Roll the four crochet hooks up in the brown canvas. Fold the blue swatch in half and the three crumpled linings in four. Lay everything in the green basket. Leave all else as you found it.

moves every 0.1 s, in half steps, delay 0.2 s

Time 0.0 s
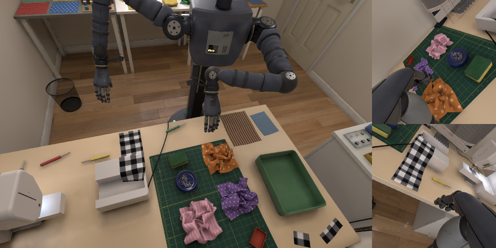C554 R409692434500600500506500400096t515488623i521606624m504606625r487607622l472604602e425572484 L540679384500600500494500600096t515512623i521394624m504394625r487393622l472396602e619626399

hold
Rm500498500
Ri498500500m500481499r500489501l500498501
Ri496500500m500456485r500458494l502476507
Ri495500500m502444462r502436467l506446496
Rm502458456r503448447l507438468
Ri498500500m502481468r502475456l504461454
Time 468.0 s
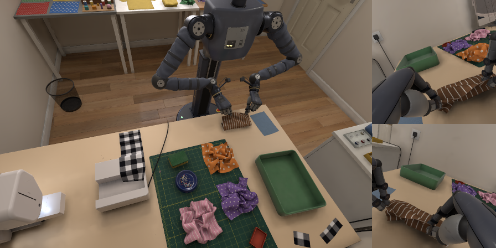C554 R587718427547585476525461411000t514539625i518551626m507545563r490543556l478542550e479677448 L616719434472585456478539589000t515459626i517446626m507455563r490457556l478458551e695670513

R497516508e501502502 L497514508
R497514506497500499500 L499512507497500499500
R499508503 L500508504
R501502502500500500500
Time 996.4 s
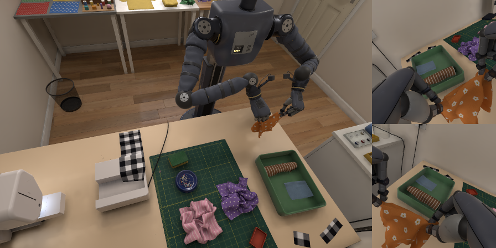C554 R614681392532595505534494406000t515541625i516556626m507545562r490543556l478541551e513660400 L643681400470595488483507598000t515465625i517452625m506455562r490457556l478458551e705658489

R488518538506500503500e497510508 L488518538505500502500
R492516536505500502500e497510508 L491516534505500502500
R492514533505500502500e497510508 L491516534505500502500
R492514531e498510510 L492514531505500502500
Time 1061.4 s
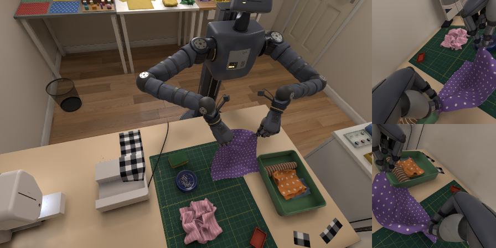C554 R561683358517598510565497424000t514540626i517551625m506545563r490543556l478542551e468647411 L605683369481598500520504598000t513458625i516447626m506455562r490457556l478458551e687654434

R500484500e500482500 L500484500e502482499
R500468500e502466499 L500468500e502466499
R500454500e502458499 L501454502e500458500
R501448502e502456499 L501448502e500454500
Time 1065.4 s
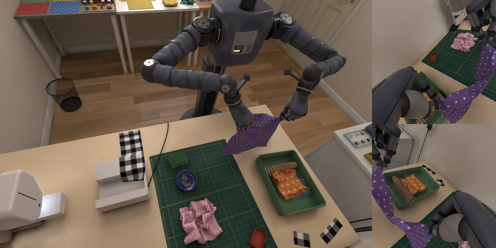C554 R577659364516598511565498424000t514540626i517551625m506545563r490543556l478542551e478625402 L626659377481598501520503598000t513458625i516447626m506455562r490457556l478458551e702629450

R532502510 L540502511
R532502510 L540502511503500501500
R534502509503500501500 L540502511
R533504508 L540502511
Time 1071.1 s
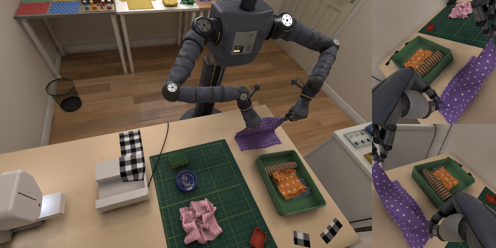C554 R602693390514597520565506424000t514540626i517551625m506545563r490543556l478542551e498646396 L655693404478597509520495598000t513458625i516447626m506455562r490457556l478458551e717633489

R493526526504500500500e495508507 L492528524504500503500
R493526526 L493526526
R492526524503500501500 L493526526504500500500
R492526524504500503500 L493524526504500500500
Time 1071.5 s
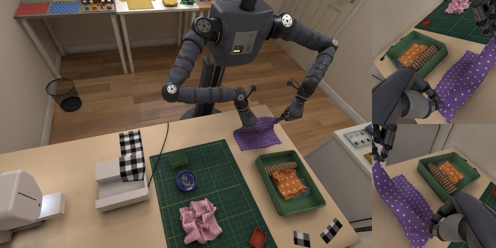C554 R601698395513597522565508425000t514540626i517551625m506545563r490543556l478542551e497648398 L654698408478597511520493598000t513458625i516447626m506455562r490457556l478458551e716634490

R493524526505500502500 L492524524
R493524526 L494524523503500501500
R492520524503500501500 L493522526505500502500
R492520524503500501500 L492520524
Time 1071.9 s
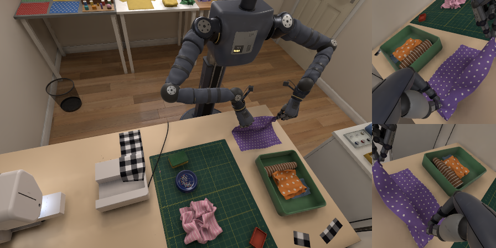C554 R599704401513596525565511425000t514540626i517551625m506545563r490543556l478542551e496651400 L653704415477596514520490598000t513458625i516447626m506455562r490457556l478458551e716635493

R492518524503500501500 L492518524503500501500
R492518524504500500500 L494518523503500501500
R494516523505500502500 L494516523504500500500
R494516523 L494516523505500502500
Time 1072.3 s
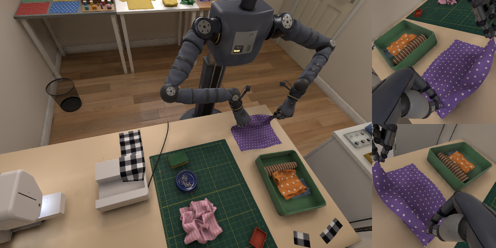C554 R598708407512596527565513425000t513540626i517551625m506545563r490543556l478542551e495654403 L651709420477596517520488597000t513458625i516447626m506455562r490457556l478458551e716636495

R494514523503500501500 L494514523
R494514523503500501500 L494514523503500501500
R494514523505500502500 L493514522504500500500
R495512521 L495514521504500500500
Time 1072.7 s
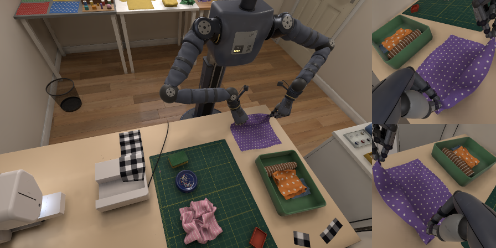C554 R597711411511595529565515425000t513540626i517551625m506545563r490543556l478542551e494656404 L650712424476595519520486597000t513458625i516447626m506455562r490457556l478458551e716636497

R494512519503500501500 L494512519504500503500
R494512519503500501500e497502504 L494510519504500503500
R494510519503500501500 L494510519
R496508518503500501500 L494510519503500501500
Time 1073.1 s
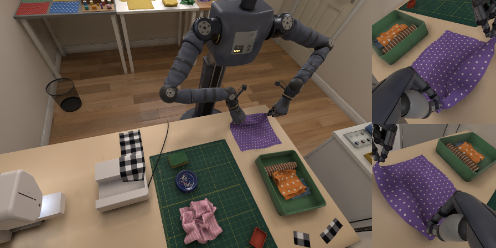C554 R595715416511594532565518426000t513540626i517551625m506545563r490543556l478542551e494658406 L649715429475594522520483596000t513458625i516447626m506455562r490457556l478458551e716636499

R496508518503500501500 L496510518504500500500
R495508516503500501500 L497508515
R495508516503500501500 L495506516503500501500
R495506516503500501500 L495506516
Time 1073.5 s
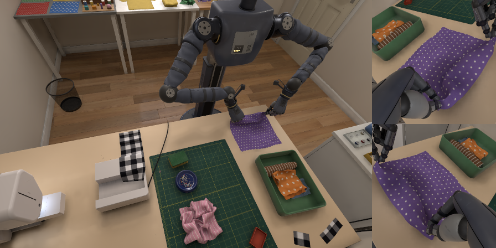C554 R594716420510594534565520426000t513540626i517551625m506545563r490543556l478542551e494659407 L648717433475594524520481596000t513458625i516447626m506455562r490457556l478458551e716636499

R497504515503500501500 L497506515503500501500
R498504513503500501500 L498504513
R499504507 L497502506t504476489
hold
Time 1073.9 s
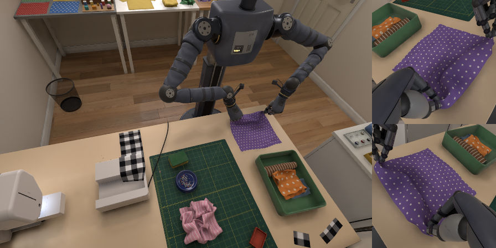C554 R593718423510593536564522427000t513540626i517551625m506545563r490543556l478542551e493660408 L647718437474593526521479596000t513458625i516447626m506455562r490457556l478458551e716636501

hold
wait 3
R497502499 L500502500
R497506499 L501506502
R498510501 L501510502
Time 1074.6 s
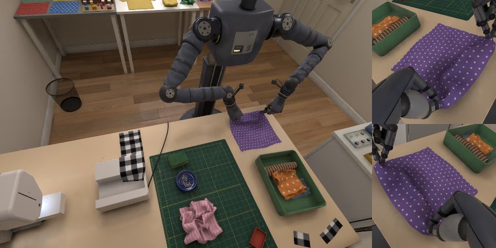C554 R593718424510593536564522427000t513540626i517551625m506545563r490543556l478542551e493660408 L647718437474593526521479596000t513458624i516447626m506455562r490457556l478458551e716636501

R498512501 L501512502
R498514501 L501514502
R496518500 L502518504
R496518500 L504518503
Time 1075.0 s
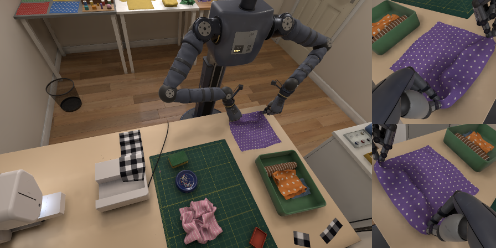C554 R593721424509593536564522427000t513540626i517551625m506545563r490543556l478542551e493661409 L647721438474593526521479596000t513458624i516447626m506455562r490457556l478458551e716637501

R496518500 L504518503
R498516501 L501516502e501502493
R498514501 L501514502
R500510500 L502510499
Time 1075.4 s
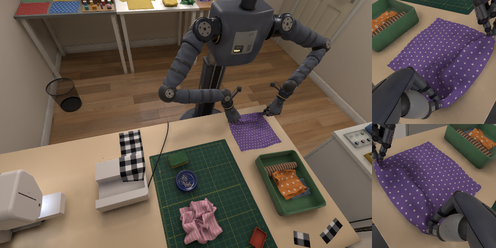C554 R592725424510593536564522427000t513540626i517551625m506545563r490543556l478542551e492662411 L647725438474593526521479596000t513458624i516447626m506455562r490457556l478458551e715638500

R500506500 L501506502
hold
hold
L498502501
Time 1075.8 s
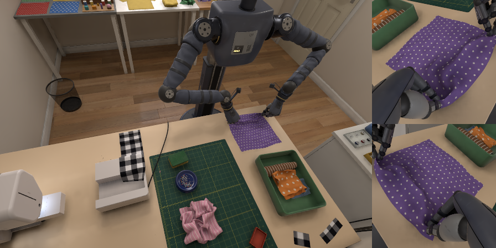C554 R592726424509593536564522427000t513540626i517551625m506545563r490543556l478542551e492663411 L648726438474593526521479596000t513458624i516447626m506455562r490457556l478458551e715639500

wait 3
Rt504528489i505476489 Lt504477490i505524489
Rt503516493i502487494m500499503r500499502l500499501 Lt503488495i502513494m500500502r500501502l500501501
Rt502496498i500507499m500498507r500498506l501498505 Lt502507499i500495499m500501504r500501504l501502505
Rt502484498i498523501m500500508r500499506l500499505 Lt502519500i499483500m500501510r500503508l500501505
Rt502483499i498527501m500501507r500499505l500499504 L500500500t502521500i499481499m500501506r500502507l500501504
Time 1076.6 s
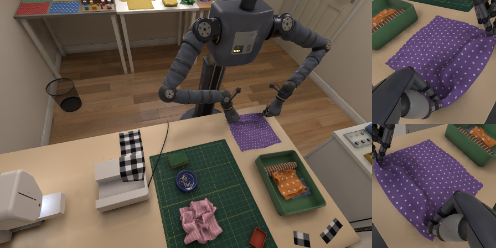C554 R592726424510593536564522427000t513538626i517550625m506544564r490542557l478541552e492663411 L648726438474593526521479596000t513458624i516446626m506455563r490457557l478459552e715639500

Ri499519500m500500502
Rt500494500i500504499m500500502r500500502l500500502 Lt500506500i500494500m500500502r500500502l500500502
Rm500500502r500500502 Li500500501r500500502
Rm500500503r500500502 Lm500500504
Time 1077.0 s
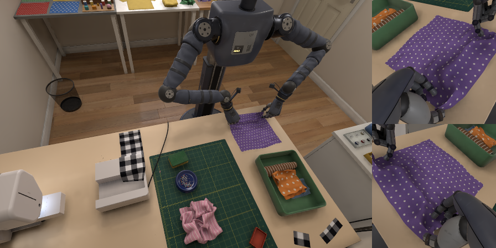C554 R592726424510593536564522427022t515522624i515574626m506544572r490541563l478540557e492663411 L648727438474593526521479596021t515478624i515428625m506456571r490460564l478460556e715639500

Rt500501500r500500502l501500501 Lm500500502l501500501
hold
Rr500499501
Rl500499501 Ll500501501
